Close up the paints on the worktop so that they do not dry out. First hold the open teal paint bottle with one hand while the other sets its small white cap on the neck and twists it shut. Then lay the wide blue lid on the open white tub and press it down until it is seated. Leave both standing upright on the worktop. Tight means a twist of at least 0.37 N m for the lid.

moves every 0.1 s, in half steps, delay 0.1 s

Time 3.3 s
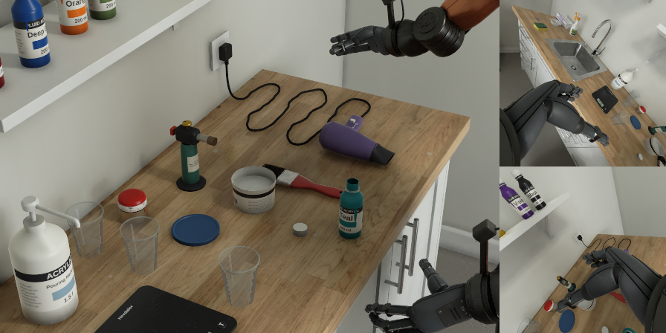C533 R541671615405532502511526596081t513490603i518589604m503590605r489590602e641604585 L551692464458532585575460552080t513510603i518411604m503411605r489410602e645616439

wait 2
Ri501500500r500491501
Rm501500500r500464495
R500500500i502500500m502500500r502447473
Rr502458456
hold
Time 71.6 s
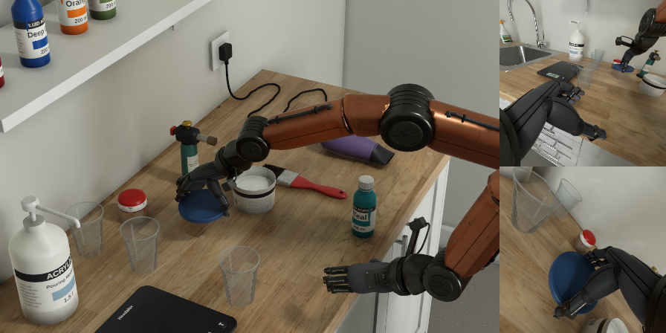C533 R474752601493600498411495546081t513482599i518595602m503596603r490592601e570687574 L544747541479557579597500526072t513503605i518418605m503419605r489418602e612657491

R557440511500524500500
R557454519500526500500t497505501i500493502
R557470529500530498500
R554484539500532498500
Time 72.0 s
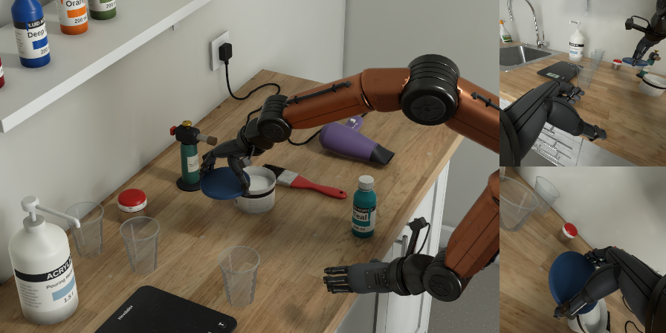C533 R487741604492600499421494561081t513482599i518595601m503596603r490592601e577669567 L544747541479557579597500526072t513503605i518418605m503419605r489418602e612657491

R554492547500534500500
R549496553500534500500
R543498558500534500500
R533500564500534500500
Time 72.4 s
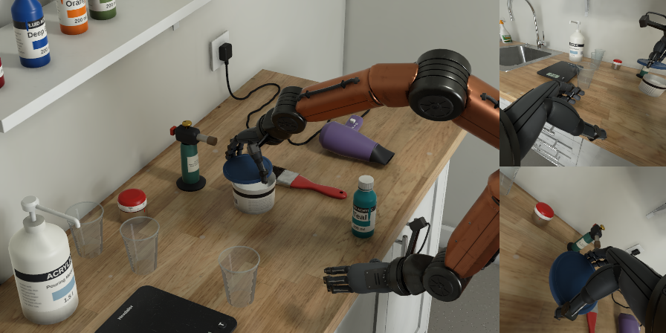C533 R498739615492600501439495579081t512482599i518595601m503596603r490592601e580664562 L544747541479557579597500526072t513503605i518418605m503419605r489418602e612657491

R521498563500528500500
R513498559500524498500
R508498544500518498500
R505498526500510500500t499504502r500497501
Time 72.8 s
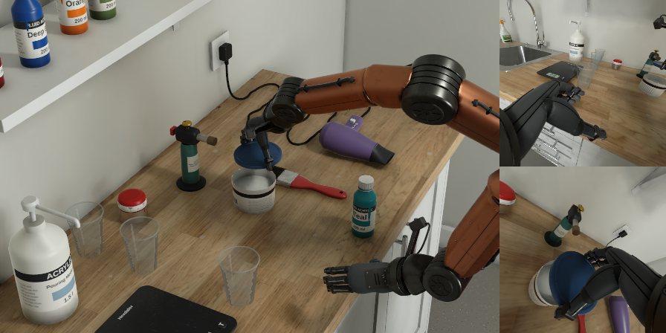C533 R502739628493600502457495590081t512482599i518595601m503596603r490592601e578668564 L544747541479557579597500526072t513503605i518418605m503419605r489418602e612657491

R503498512502504500500
hold
hold
R498506498
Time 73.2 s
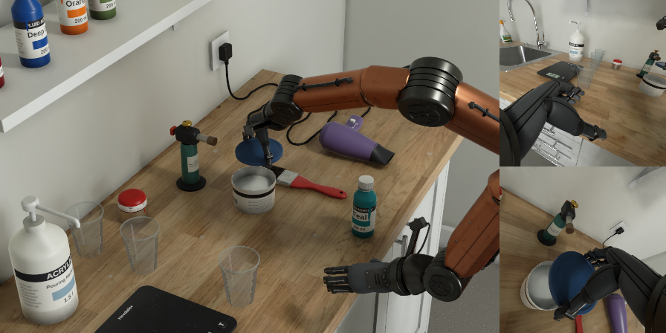C533 R503739631493600503459495591081t513481599i518594601m503595603r489591601e577669566 L544747541479557579597500526072t513503605i518418605m503419605r489418602e612657491

R494514496500500502500
R490524491
R489532487502500502500
R489536487
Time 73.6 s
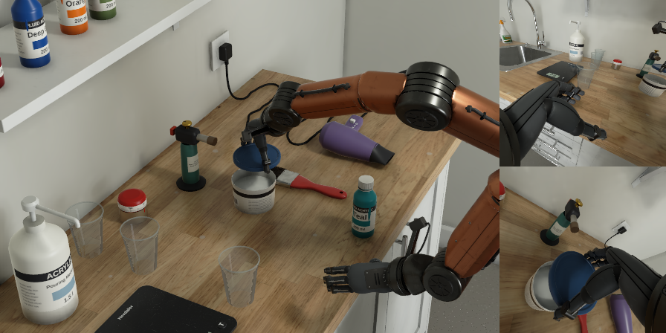C533 R501743629492600503459494591081t513481599i518594601m503595603r489591601e576671565 L544747541479557579597500526072t513503605i518418605m503419605r489418602e612657491

R491534489
R494530496500500502500
R498526498
R502518500
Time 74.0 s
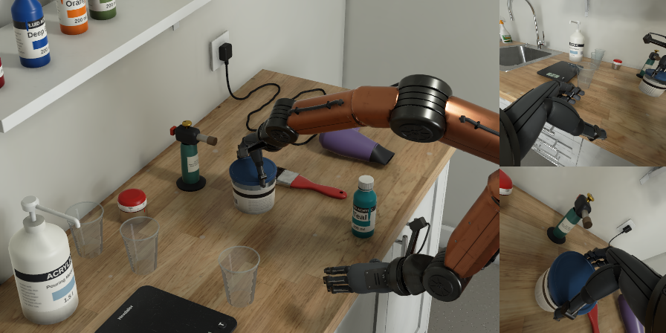C533 R499750628491600504459493591081t513481599i518594601m503595603r489591601e573676563 L544747541479557579597500526072t513503605i518418605m503419605r489418602e612657491

R502512500
R500506500
hold
hold
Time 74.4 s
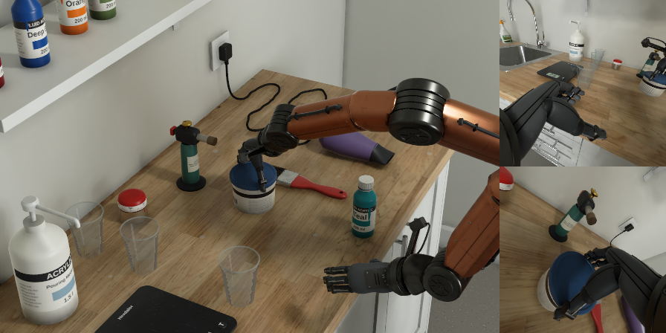C533 R499753628491600504459493591081t513481599i518594601m503595603r489591601e573678563 L544747541479557579597500526072t513503605i518418605m503419605r489418602e612657491

hold
R502502500
R502506500
R502510498
R502510498
R502510500
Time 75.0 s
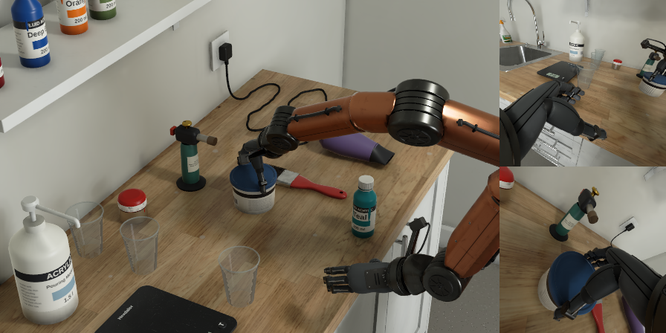C533 R499754628491600504459493591081t513481599i518594601m503595603r489591601e573678563 L544747541479557579597500526072t513503605i518418605m503419605r489418602e612657491

R500500500
R500498500
hold
hold
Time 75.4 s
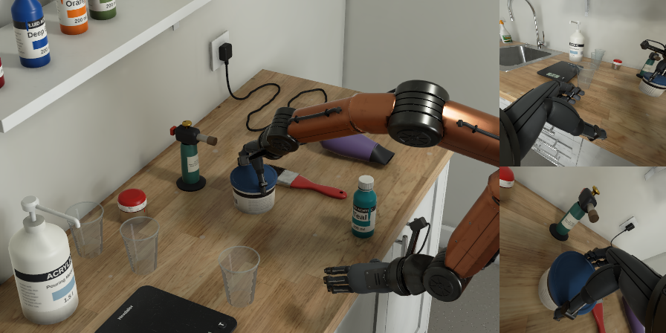C533 R499754628491600504459493591081t513481599i518594601m503595603r489591601e572679563 L544747541479557579597500526072t513503605i518418605m503419605r489418602e612657491

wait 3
R500504500
R500510500t500506502i499494502r501498501
R500514500
R502518500
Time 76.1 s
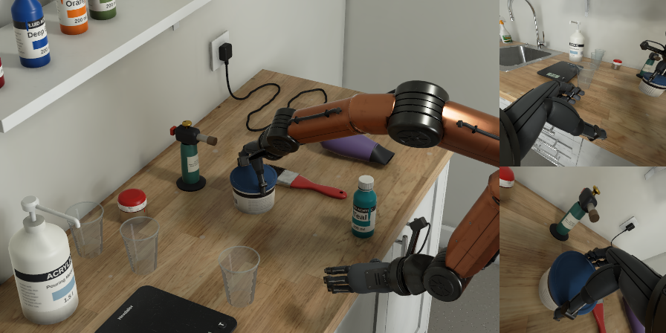C533 R499755628491599504459492591081t513481599i517595601m503595603r489592601e572679563 L544747540479557579597500526072t513503605i518418605m503419605r489418602e612657491

R500520500
R500520500i499492503r500496501
R502522500
R502524500
